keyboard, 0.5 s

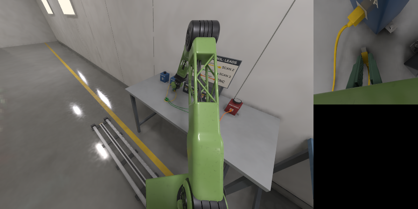R 192 648 977, -11 91 40, 96 0 28, 15. Base. Head -7 41. Camera 654, 0 66 75, 100 0 0

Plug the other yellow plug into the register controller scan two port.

> d8 r35 s10 e8 x7
